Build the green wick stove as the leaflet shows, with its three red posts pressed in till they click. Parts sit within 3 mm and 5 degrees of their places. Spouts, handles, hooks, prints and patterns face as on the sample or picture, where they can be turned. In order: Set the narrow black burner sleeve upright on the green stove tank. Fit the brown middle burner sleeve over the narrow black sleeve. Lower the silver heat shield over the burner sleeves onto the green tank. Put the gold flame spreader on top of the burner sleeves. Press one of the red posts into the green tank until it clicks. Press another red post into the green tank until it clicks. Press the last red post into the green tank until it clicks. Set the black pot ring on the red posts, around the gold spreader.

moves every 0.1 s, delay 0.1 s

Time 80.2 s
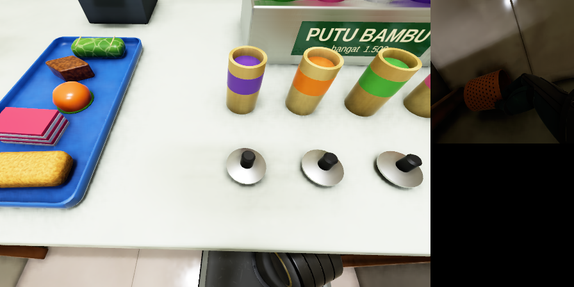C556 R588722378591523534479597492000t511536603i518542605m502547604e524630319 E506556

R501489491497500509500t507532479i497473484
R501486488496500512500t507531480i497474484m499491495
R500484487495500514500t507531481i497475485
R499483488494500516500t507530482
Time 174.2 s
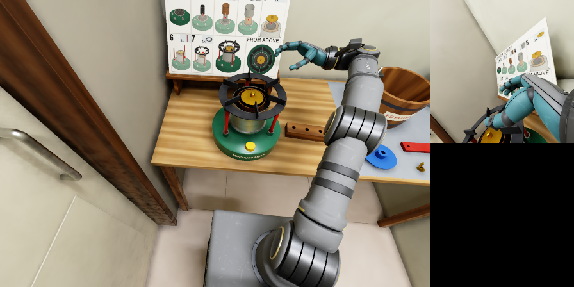C556 R550587384410516458457491590060t512503604i518575605m503576605e567578311 E506556

done
